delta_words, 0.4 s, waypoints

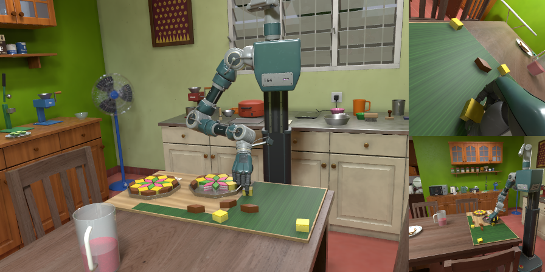R 137 517 1273, 0 100 0, -21 0 -98, 21, tips 15 21 124, 15 70 125, 7 44 73, -10 40 65, -21 39 59. Base. Camera 1302, -1 22 97, 100 6 0

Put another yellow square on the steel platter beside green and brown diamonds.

R left 7 up 23 away 2 tipaway 1 cw 1 close 3t500503500i500498500m500500498r500500499l500500499 B500500500
